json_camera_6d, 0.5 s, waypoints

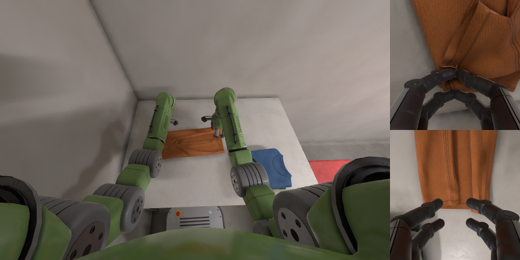R 120 7 779, 0 53 85, -13 -84 52, 35, tips 19 -25 146, 18 25 146, -18 26 147, -18 -26 147. L -222 26 854, -33 64 69, 3 74 -67, 0, tips 18 8 145, 18 -7 144, -18 -5 143, -18 5 143. Base. Head -3 58. Camera 775, 0 -53 -85
{"right": {"position": [0.120, 0.007, 0.779], "rotation": [-0.992, 0.108, -0.067, -0.127, -0.842, 0.523], "gripper": 0.035, "thumb": [0.019, -0.025, 0.146], "index": [0.018, 0.025, 0.146], "middle": [-0.018, 0.026, 0.147], "ring": [-0.018, -0.026, 0.147]}, "left": {"position": [-0.222, 0.026, 0.854], "rotation": [0.942, 0.201, 0.270, 0.035, 0.740, -0.671], "gripper": 0.000, "thumb": [0.018, 0.008, 0.145], "index": [0.018, -0.007, 0.144], "middle": [-0.018, -0.005, 0.143], "ring": [-0.018, 0.005, 0.143]}, "base": [0.000, 0.000, 0.000], "head": [-0.051, 1.011]}

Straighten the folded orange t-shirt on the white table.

{"right": {"position": [0.120, 0.007, 0.779], "rotation": [-0.992, 0.108, -0.067, -0.127, -0.842, 0.524], "gripper": 0.035, "thumb": [0.019, -0.026, 0.146], "index": [0.018, 0.025, 0.146], "middle": [-0.018, 0.025, 0.147], "ring": [-0.018, -0.025, 0.147]}, "left": {"position": [-0.222, 0.021, 0.857], "rotation": [0.942, 0.195, 0.275, 0.035, 0.755, -0.655], "gripper": 0.015, "thumb": [0.018, 0.016, 0.146], "index": [0.018, -0.016, 0.146], "middle": [-0.018, -0.015, 0.146], "ring": [-0.018, 0.016, 0.146]}, "base": [0.000, 0.000, 0.000], "head": [-0.051, 1.011]}
